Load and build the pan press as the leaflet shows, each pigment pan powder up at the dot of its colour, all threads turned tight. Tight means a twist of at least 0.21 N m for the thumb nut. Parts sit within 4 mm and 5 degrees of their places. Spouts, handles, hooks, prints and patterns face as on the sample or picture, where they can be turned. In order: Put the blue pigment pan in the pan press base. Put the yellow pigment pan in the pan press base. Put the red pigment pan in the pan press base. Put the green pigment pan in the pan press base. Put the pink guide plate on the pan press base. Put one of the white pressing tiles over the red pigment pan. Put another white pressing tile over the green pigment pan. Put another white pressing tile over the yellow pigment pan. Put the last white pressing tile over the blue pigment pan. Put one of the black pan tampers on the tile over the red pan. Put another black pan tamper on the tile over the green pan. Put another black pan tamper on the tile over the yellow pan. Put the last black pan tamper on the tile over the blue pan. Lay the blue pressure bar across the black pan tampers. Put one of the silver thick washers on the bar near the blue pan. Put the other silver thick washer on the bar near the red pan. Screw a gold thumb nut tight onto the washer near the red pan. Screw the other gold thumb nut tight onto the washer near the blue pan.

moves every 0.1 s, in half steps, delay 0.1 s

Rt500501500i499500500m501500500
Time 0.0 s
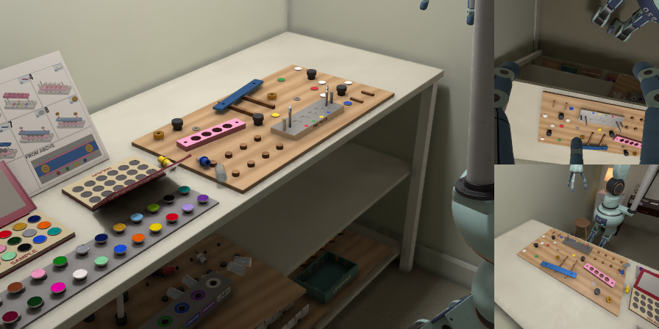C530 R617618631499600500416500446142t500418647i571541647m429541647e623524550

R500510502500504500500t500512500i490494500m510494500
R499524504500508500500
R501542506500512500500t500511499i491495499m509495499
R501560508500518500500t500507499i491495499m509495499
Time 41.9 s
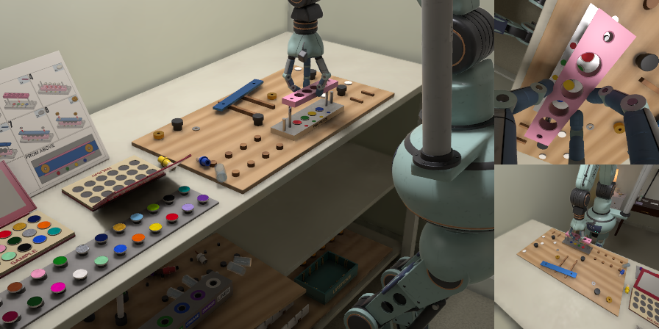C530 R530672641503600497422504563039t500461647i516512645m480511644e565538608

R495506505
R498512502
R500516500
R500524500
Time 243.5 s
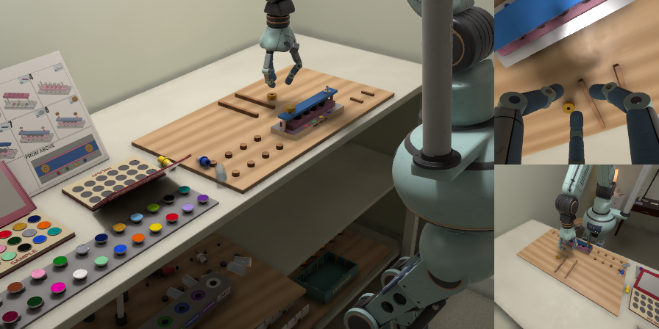C530 R512674662500600499400500507037t500473647i523513646m477513647e556548618

R488528575502474500500
R492526551502482502500
R495522530502488502500
R498512510502494500500
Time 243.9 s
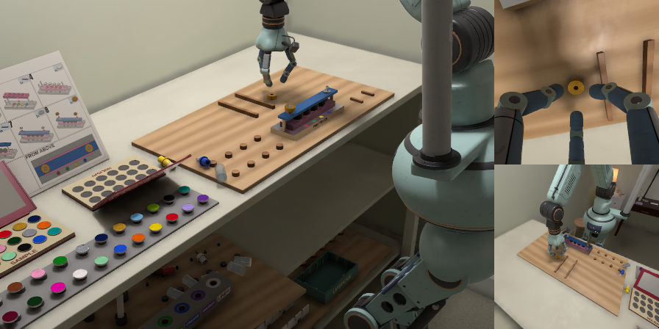C530 R510680676499600499401499489037t500473647i523513646m477513647e553558627

hold
hold
R500500500
R500504500
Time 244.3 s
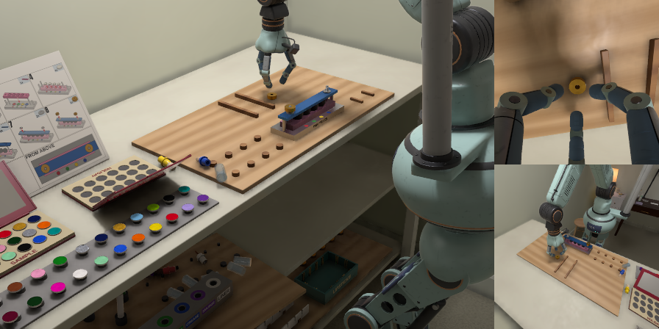C530 R510681677499600500401499487037t500473647i523513646m477513647e553559628

R498518500
R496534499
R496542501
R498540502
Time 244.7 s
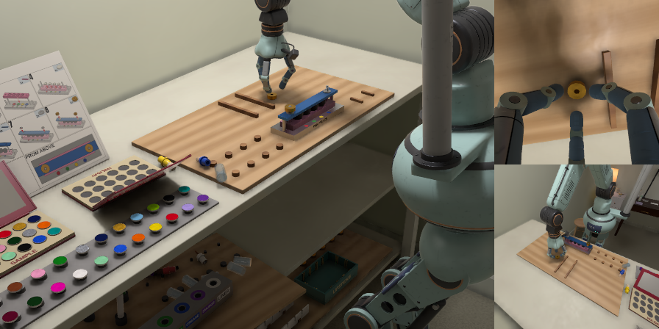C530 R509687677500600500401500488037t500473647i523513646m477513647e551563630

R500528500
R500518500
hold
hold
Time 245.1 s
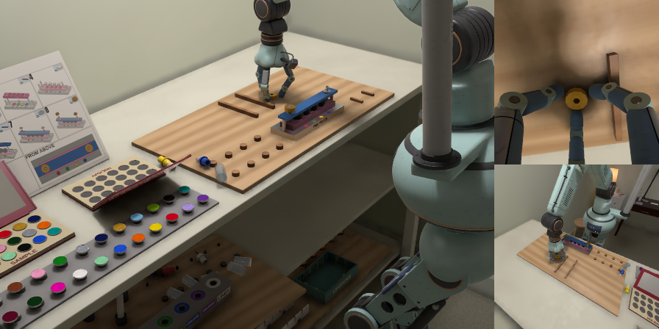C530 R509692677500600500401500488037t500473647i523513646m477513647e549566632

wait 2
Rt500512500i490494500m510494500
hold
Rt500504500i497498500m503499500
Rt500503497i495497497m505497497
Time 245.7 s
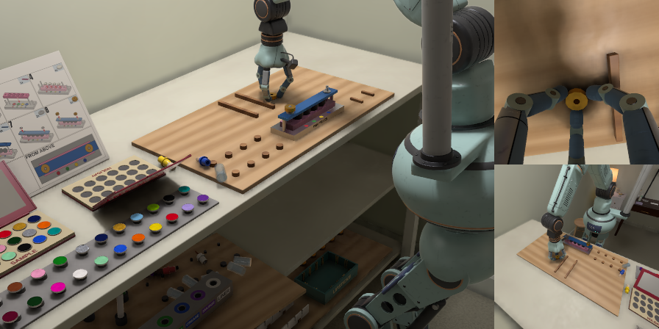C530 R509691677499600500401499488023t500481648i517510647m483510648e549565632

Rt500506495i491494494m509495494
Rt500509496i489493494m511494494
hold
Rt500508497
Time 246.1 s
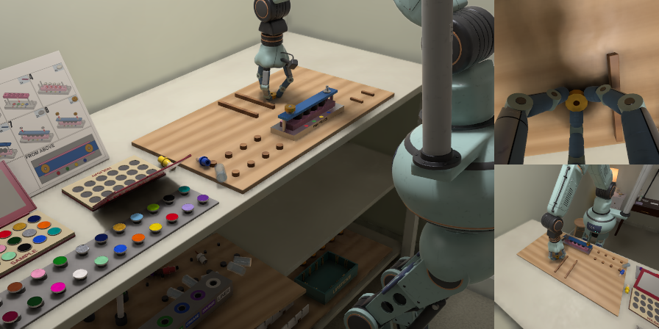C530 R509692677499600500401499488022t500481646i517509646m484509646e549565632

Ri489494495m510494495
Rt500508496
Rt500509496i488494494m511493494
R503492496500494500500
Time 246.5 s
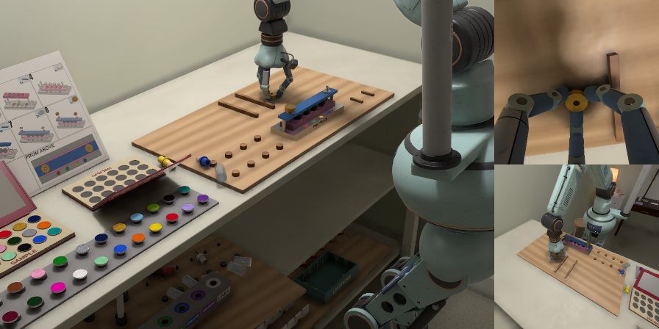C530 R509692677499600500401499488022t500481646i517509646m484509646e549565632

R509478493500486500500m512493494
R518464489500478500500
R531458483500470500500
R541458474500466500500
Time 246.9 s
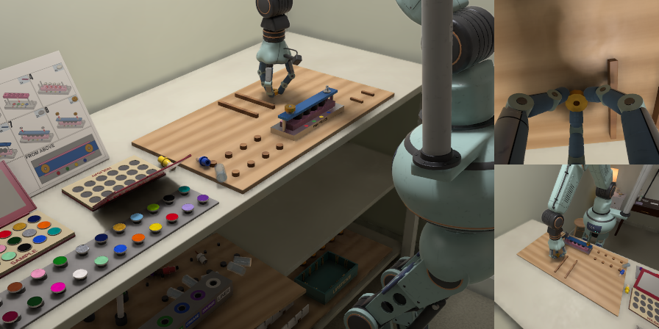C530 R512686675499600500403499475022t500481646i516509646m483509646e553559629

R545462471500466500500
R547466471500466500500
R549470469498466500500
R550472467498466498500t500510495i488493493m513493493
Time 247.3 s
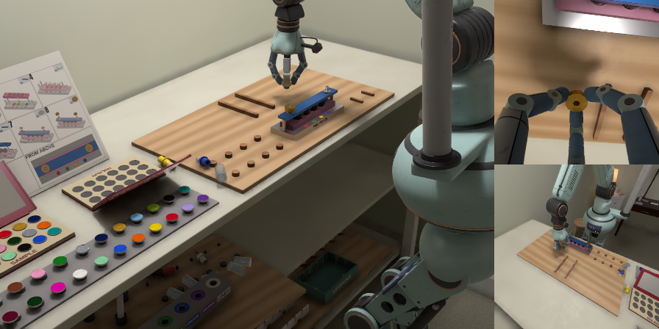C530 R522678669499600501413499451022t500481646i516509646m483509646e560549623

R552474468500466498500
R552478468500466500500i487493493
R552480466498464500500m514492493
R554482466498466498500
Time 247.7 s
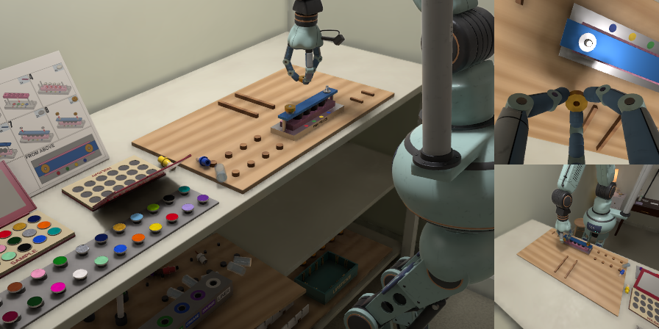C530 R533673662499600500428499431021t500482646i516509645m483509646e567541617

R554486466500466498500
R545494471500470500500
R531504481500478500500
R516508490500488500500
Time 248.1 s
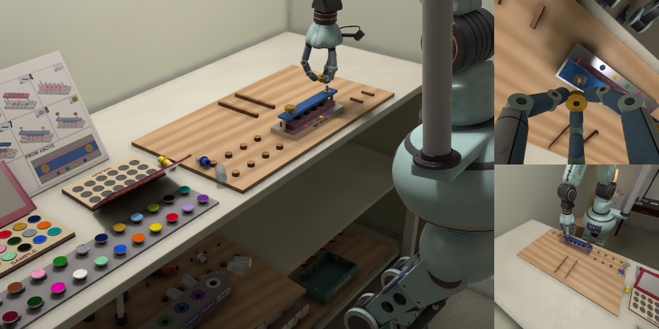C530 R544671656499600500446500416021t500482646i516509645m483509646e572537613

R505504497
hold
R500500500498500498500
hold
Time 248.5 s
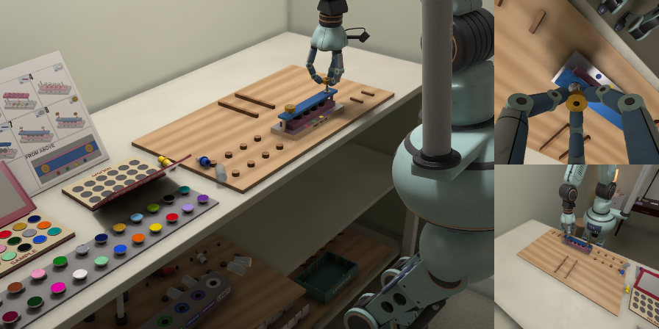C530 R545672655499600500449500414021t500482646i516509645m483509646e572537613

R500500500500500500500
R500500500
R502504502
R502508502
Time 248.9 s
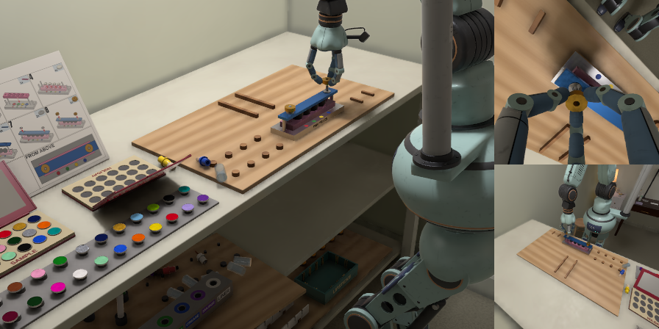C530 R545672655499600500449500414021t500482646i516509645m483509646e572537613

R500512502
R500514500
R500514500
R500512500
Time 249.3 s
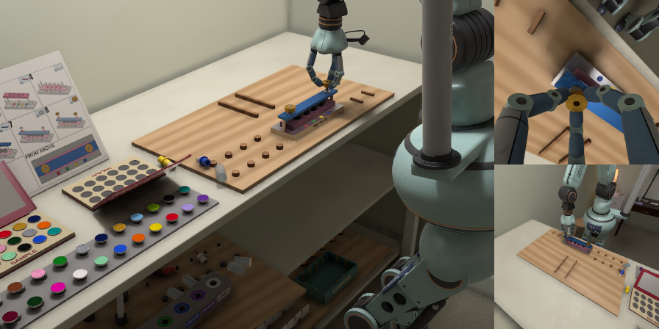C530 R545674655499600500449500414021t500482646i516509645m483509646e571539615

R500510500
R500508500500524500500
R498504500500568500500
R498504500500600500500
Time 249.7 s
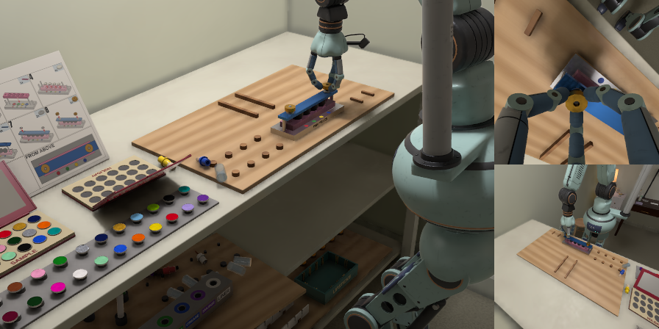C530 R545676655499600500438500421021t500481645i517509645m484509646e571539616

R500504502500612500500
R500504502500614500500
R500504502500612500500
R500504500500614500500i485494493m513491492
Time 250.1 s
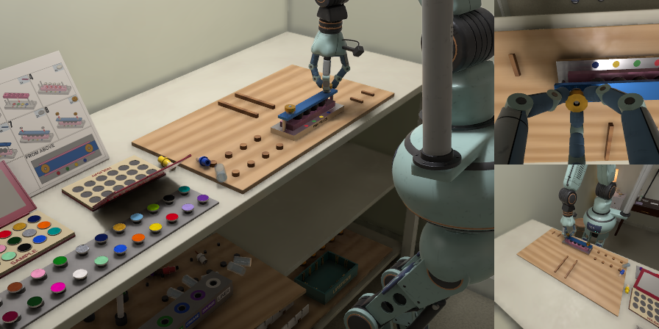C530 R545676655499600501402499480021t500481645i517509645m484509646e570539616

R500504500500614500500
R500504502500614500500
R500504502500614500500
R500504500500614500500
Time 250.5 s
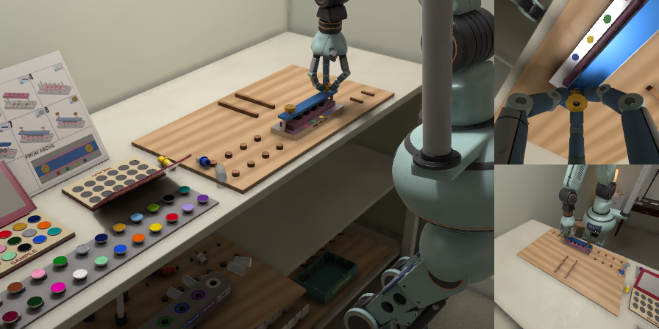C530 R545676655500600501419499559021t500481645i517509645m484509645e570539616

R500504500500612502500
R500504500500614502500
R500504500500612500500
R500504500500612500500
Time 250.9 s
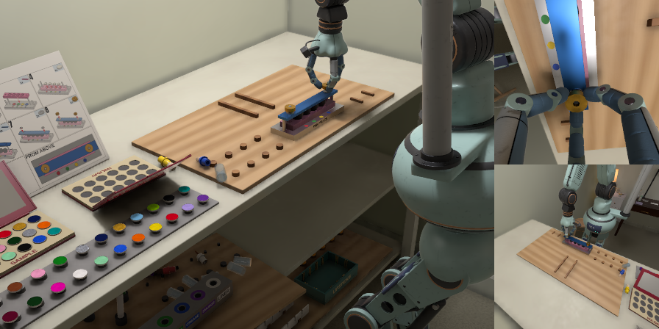C530 R545676655499600501500499600021t500481645i517509645m484509645e570539616

R500504500500614500500
R500504500500614500500
R500504500500612500500
R500504500500612500500
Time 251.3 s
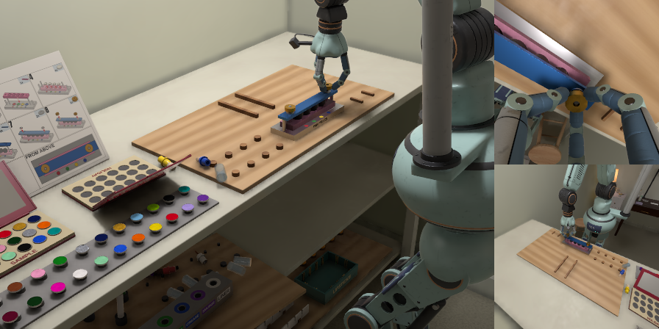C530 R545676655500600501574500567021t500481645i516509645m484509645e570539616

R500504500500612500500i485495493m513490493
R500504500500612500500
R500504500500614500500
R500504500500612500500
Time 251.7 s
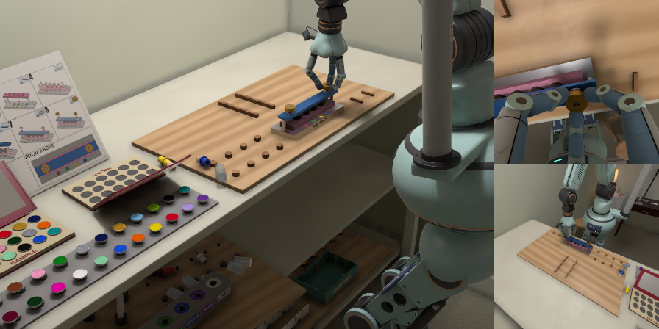C530 R545676656500600500600500501021t500481645i516510645m483509645e570539616

R500504500500612500500
R500504500500588500500i487493493
R500504500500544500500
hold
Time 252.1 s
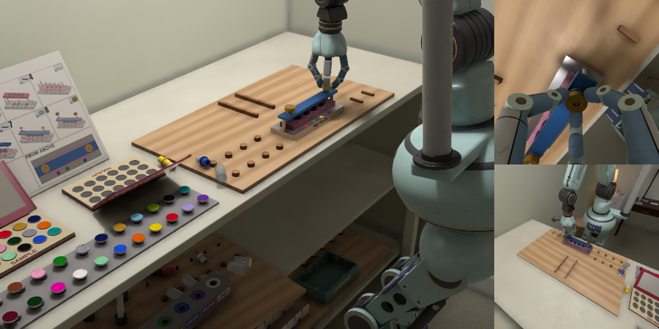C530 R546676655500600500571501430021t500481645i516510645m483509645e570539616

hold
R498504500500498500500t500508497i490495496m511493495
R498504500500492500500t500503499i496498499m504498499
R500504500500478500500t500499500i501500500m499500500
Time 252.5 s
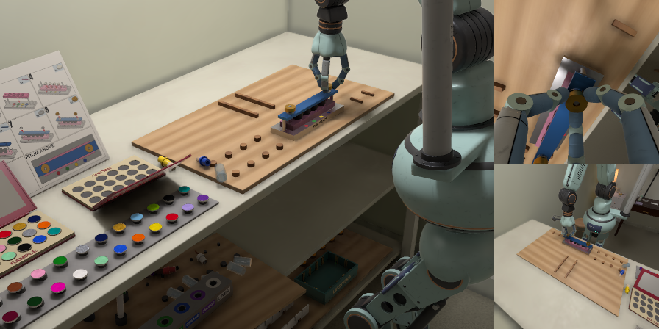C530 R545676655499600500571501429022t500481645i516509645m483509645e570539616

R500504500500464500500t500497500i502501500m498501500
R500506500500434500500
R500504500500408500500
R500500500500396500500
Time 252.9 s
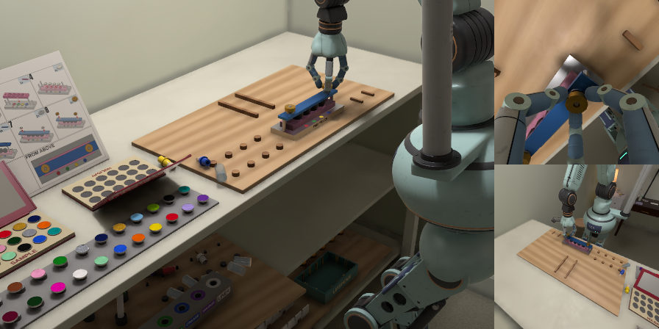C530 R545677655499600500592501461027t500478646i518510645m481509646e570540616

R500498500500394500500
R500500500500394500500
R500500500500392500500m500501500
R500500500500392500500
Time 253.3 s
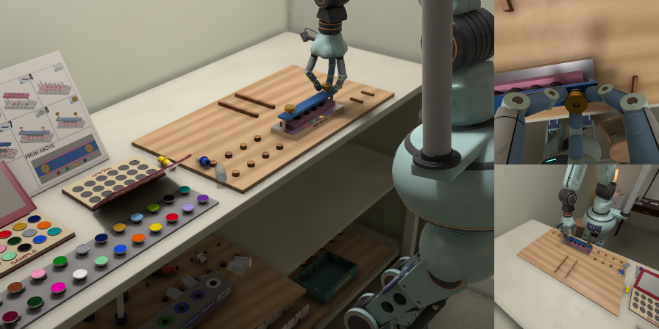C530 R545677655500600500593500538027t500478645i518511645m481510646e570540616

R500500500500392500500
R500500500500394500500
R500500500500392500500
R500500500500394500500
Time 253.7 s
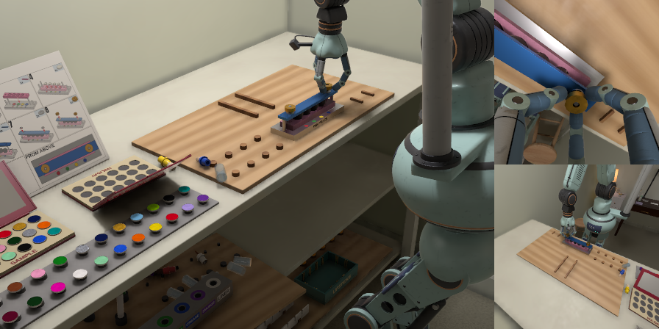C530 R545677655500600500537500593027t500478646i518511645m481511646e570540616

R500500500500394500500t500499500i501501500m499501500
R500500500500392500500t500499501i502501501
R500500500500394500500
R500500500500394500500t500499501
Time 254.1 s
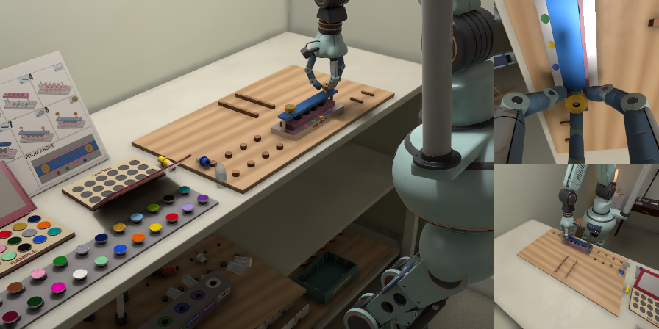C530 R545677655499600501459499591029t500477646i519511646m480511646e570540616

R500500500500394500500t500499500m499501500
R500500500500392500500t500499500i501501500m499501501
R500500500500392500500t500499500
R500502500500394498500
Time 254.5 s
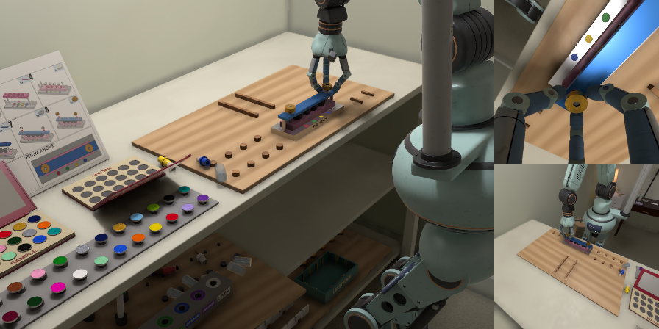C530 R545677655499600500410499544031t500476646i520512646m479512646e570540616

R500502500500392498500
R500500500500392500500
R500498500500392500500
R500500500500394500500
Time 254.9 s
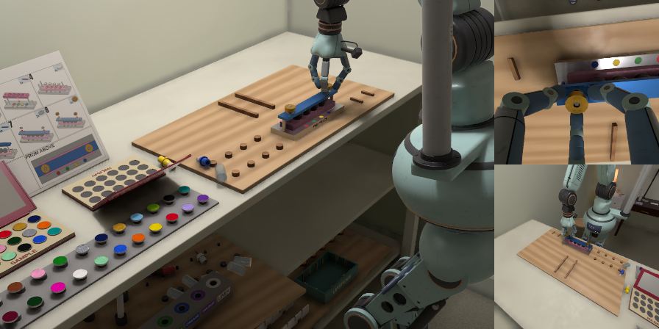C530 R545677655499600500410500457033t500476646i521512646m479512647e570540616

R500500500500394500500
R500500500500394500500
R500500500500392500500
R500500500500392500500
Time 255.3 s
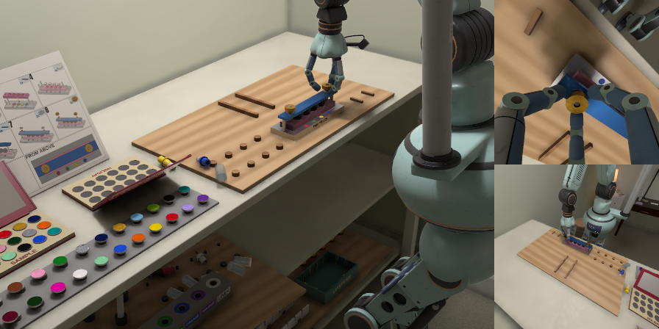C530 R545677655500600500467500405033t500476646i521512646m479512647e570540616

R500500500500400500500
R500500500500436500500
hold
hold
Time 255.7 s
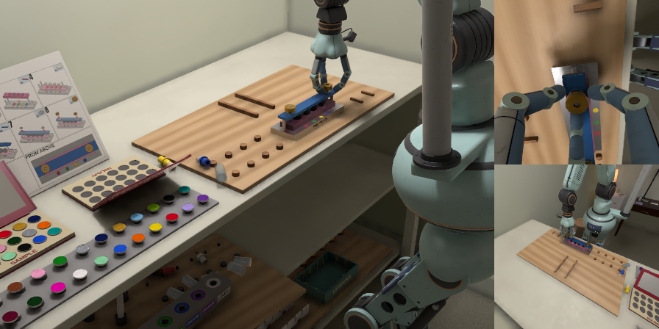C530 R545677655500600500523500403033t500476646i521512646m479512647e570540616

hold
R500496500500494500500t500505500i492495500m505497500
R500492500500488500500
Rt500505500i496498500
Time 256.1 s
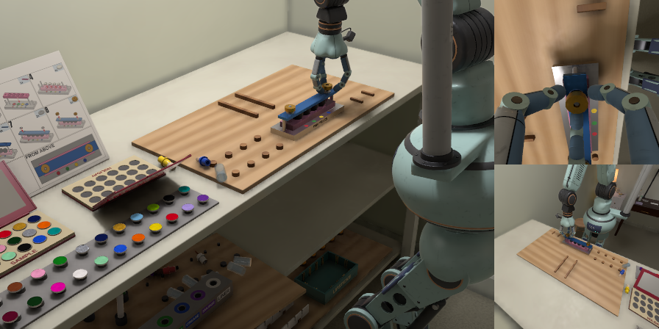C530 R545676655500600500527500404028t500478647i518511647m480511647e570539616

R500498500500506500500i501500500m505497500
R498500500500546500500t500503499i496497498m504498498
R500500500500588500500t500506498i490494496m508495496
R500500500500606500500t500506497i488494495
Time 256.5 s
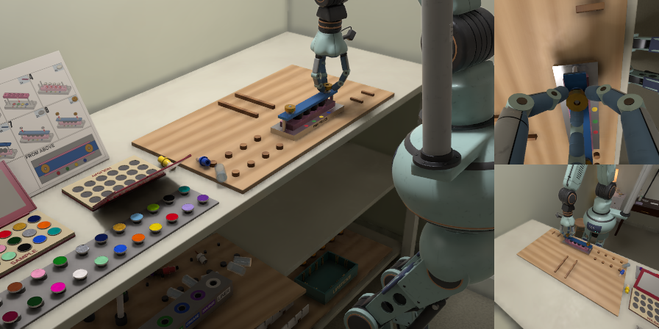C530 R545676655500600500515500401024t500480647i518510647m483510647e570539616

R500500500500612500500t500507497m507495496
R500500500500612500500i488495495m508495496
R500500500500610500500t500508496i487495494m509494495
R500500500500612500500
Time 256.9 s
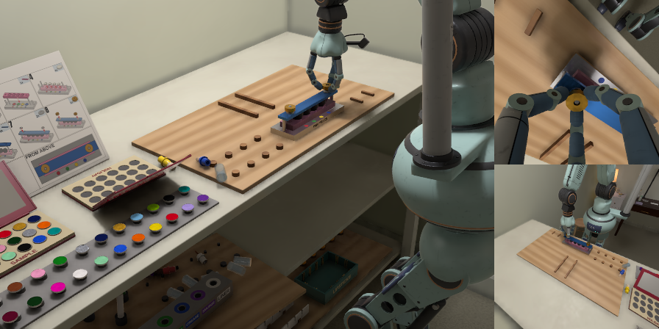C530 R545676655500600500432500427022t500480647i517509647m484510647e570539616

R500498500500612500500
R500498500500612500500i487494494
R500500500500612500500m510495495
R500500500500614500500
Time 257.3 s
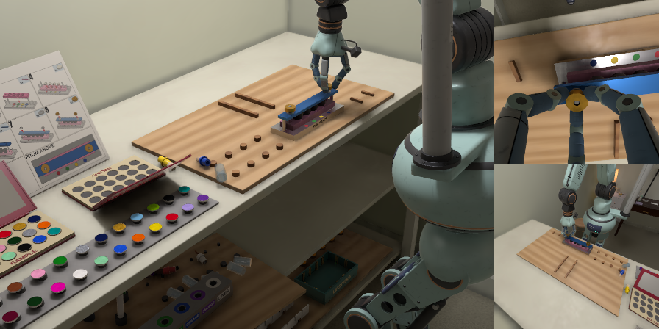C530 R545676655500600500400500501022t500480646i516509647m484509646e570539616

R498498500500614500500
R498498500500610500500
R500500500500610500500
R500500500500612500500
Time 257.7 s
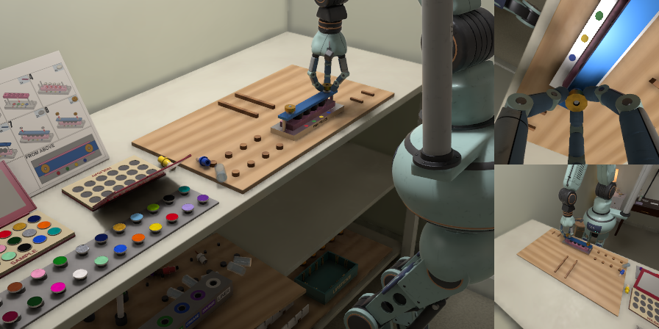C530 R545676655500600500434500575022t500480646i516509647m484509646e570539616

R500498500500610500500
R500498500500612500500
R500500500500612500500
R500500500500612500500
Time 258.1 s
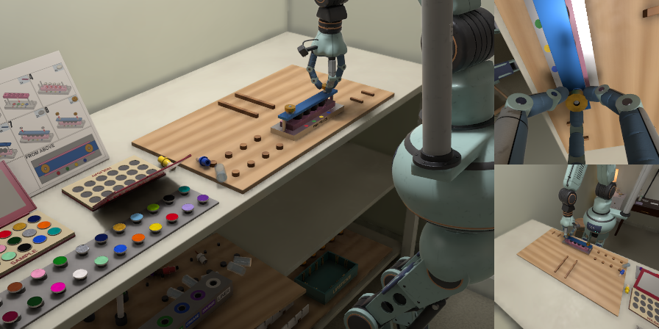C530 R545676655500600500511500599022t500480646i516509647m484509646e570539616

R500498500500612500500
R500498500500612500500
R500500500500612500500
R500500500500610500500
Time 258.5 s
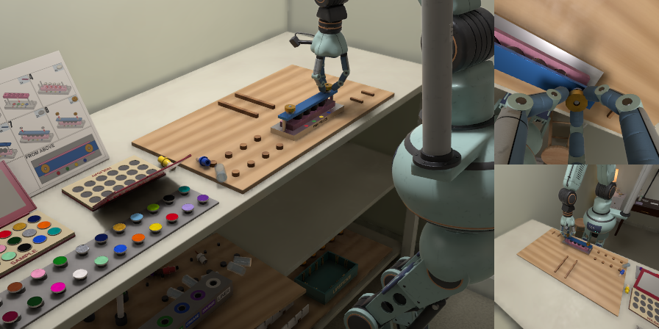C530 R545676655500600500575500566022t500480646i516509647m484509646e570539616

R500498500500610500500
R500498500500612500500
R500500500500614500500
R500500500500612500500i487496494m510494495
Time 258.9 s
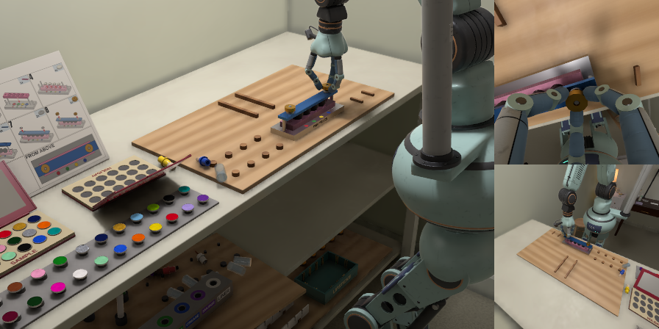C530 R545676655499600500598501480022t500480646i516509647m484510646e570539616

R500498500500604500500
R500498500500566500500
hold
R500500500500504500500t500507498i489495495m508495496
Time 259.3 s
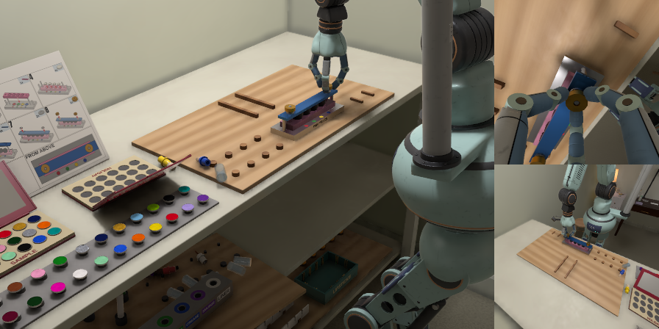C530 R545676655499600500570501429022t500480646i516509647m483509646e570539616

Rt500505498i491496496m507496497
Rt500504499i493497497m505497498
R498498500500496500500t500501499i498499499m502499499
R498500500500490500500t500499500i501501500m499500500
R500500500500478500500t500497500i502501500m497502500
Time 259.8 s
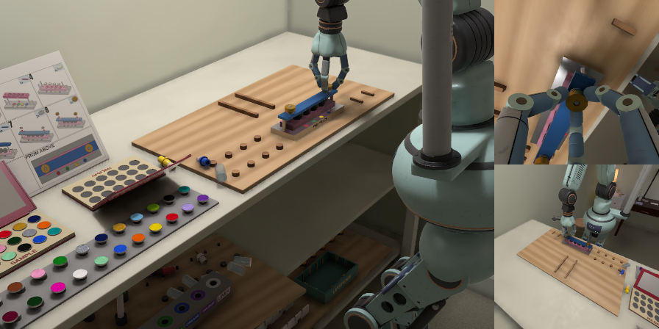C530 R545676655499600500570501428023t500480647i517510647m483509647e570539616

R500500500500464500500t500496500i503502500m497502500
R500500500500436500500
R500500500500408500500t500499500i503502500m498501500
R500500500500396500500i502501500m499501500
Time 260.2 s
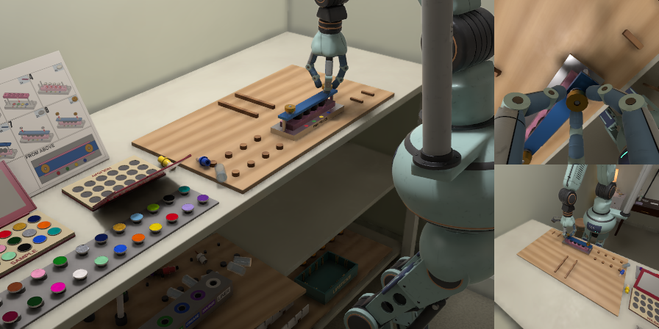C530 R545676655499600500591501459031t500476646i520512647m480511647e570539616

R500500500500392500500t500499500
R500500500500392500500t500499500
R500500500500394500500
R500500500500394500500
